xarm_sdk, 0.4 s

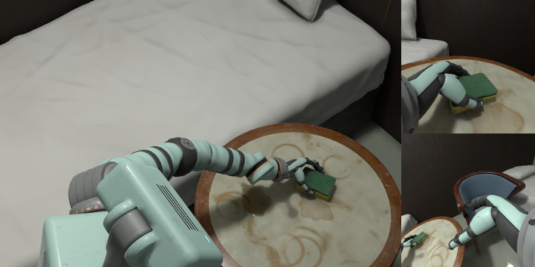R 507 15 838, 34 77 -55, 91 -41 -1, 81, tips 13 -10 103, 18 89 104, 3 90 105. L 680 417 555, 57 -53 -63, -68 -74 0, 58, tips 13 -4 104, 18 -74 105, 4 -75 105. Camera 152 -391 1982, 15 59 -79, 96 -27 -2
right.set_servo_cartesian([506.7, 15.1, 837.8, -178.7, -56.9, 64.4])
right.set_gripper_position(850)
right.move_thumb(12.6, -10.3, 103.3)
right.move_index(17.8, 89.0, 104.3)
right.move_middle(3.4, 89.6, 105.3)
left.set_servo_cartesian([680.3, 416.7, 555.2, -179.9, -50.8, -42.7])
left.set_gripper_position(607)
left.move_thumb(13.1, -4.0, 104.3)
left.move_index(17.7, -73.7, 105.2)
left.move_middle(3.5, -74.5, 105.3)

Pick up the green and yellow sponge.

right.set_servo_cartesian([506.7, 15.1, 837.7, -178.7, -57.0, 64.4])
left.set_servo_cartesian([678.8, 417.1, 559.2, -180.0, -50.8, -42.7])
left.set_gripper_position(415)
left.move_thumb(13.3, -17.5, 104.3)
left.move_index(17.7, -66.3, 105.4)
left.move_middle(3.6, -68.5, 105.3)
